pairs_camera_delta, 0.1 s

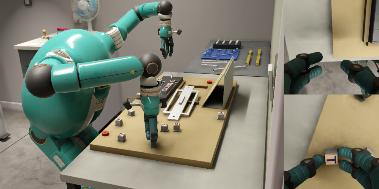R 33 135 1001, 5 93 36, -7 -36 93, 22, tips 0 -21 145, 12 18 146, -12 19 146. L 126 -207 1650, 6 94 35, -44 34 -83, 27, tips 0 22 145, 12 -22 146, -12 -22 146. Base. Camera 539, -6 -93 -36

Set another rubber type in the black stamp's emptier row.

R: position x=+0 y=+5 z=+2 rotation rx=+0.0 ry=+0.0 rz=-0.1 grip=-3 thumb thumb_x=+0 thumb_y=+3 thumb_z=+0 index index_x=+0 index_y=-1 index_z=+0 middle middle_x=+0 middle_y=-1 middle_z=+0 | L: position x=+0 y=+0 z=+0 grip=+1 thumb thumb_x=+0 thumb_y=+0 thumb_z=+0 index index_x=+0 index_y=+0 index_z=+0 middle middle_x=+0 middle_y=+0 middle_z=+0 | base forward=+0 left=+0 turn_left=+0.0
